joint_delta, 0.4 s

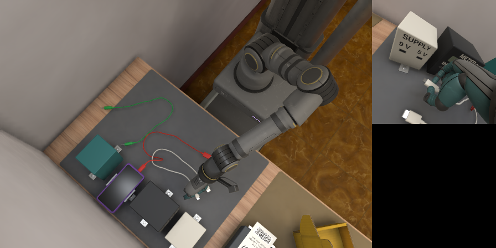R joints -75 49 -73 109 61 28 3, 538 112 50, 6 14 -99, 91 -42 -1, 2, tips 16 29 90, 16 48 92, 5 38 53. Torso joints 518. Base. Camera 649 143 1158, -24 -18 -96, -64 77 1

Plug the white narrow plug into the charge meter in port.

R438651406499498570868498t501510495i501491495m500500500 B500500500
